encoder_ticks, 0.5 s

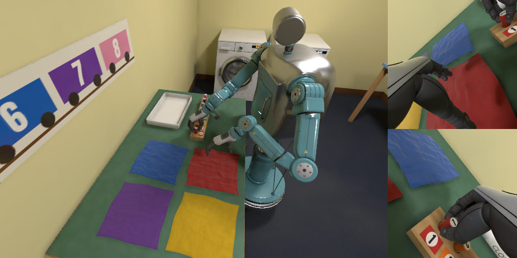R joints 46 0 -57 90 0 -91 57, 509 35 54, 1 -1 -100, 100 0 1, 15, tips 16 29 124, 21 60 126, 4 60 126. L joints 13 47 -24 138 21 -87 47, 402 243 83, 0 0 -100, -100 0 0, 96, tips 15 12 123, 21 -106 124, 4 -106 125. Torso joints 287. Base. Camera 576 897 818, -5 -75 -66, -100 6 1
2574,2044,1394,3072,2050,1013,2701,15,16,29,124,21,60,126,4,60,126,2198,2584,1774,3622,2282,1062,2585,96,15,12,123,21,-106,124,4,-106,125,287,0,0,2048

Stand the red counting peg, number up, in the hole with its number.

2567,2045,1390,3061,2045,1029,2705,1,16,36,123,21,56,125,4,57,125,2198,2584,1774,3622,2282,1062,2585,96,15,12,123,21,-106,124,4,-106,125,287,0,0,2048
